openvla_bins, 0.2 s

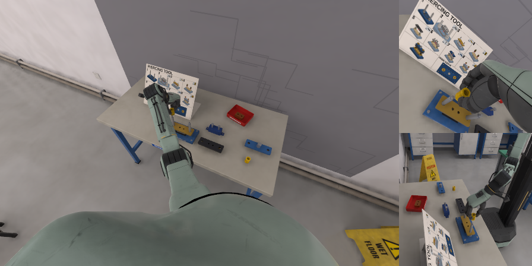R -167 -137 971, 1 60 80, 43 -73 54, 18, tips 20 38 149, 31 75 150, 9 75 150, -13 52 67. Base. Camera 1713, 0 -59 -81

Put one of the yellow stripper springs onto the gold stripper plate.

123 129 135 128 128 128 8 128 128 128 128 128 128 128 128 128 128 128 128 128 128 128
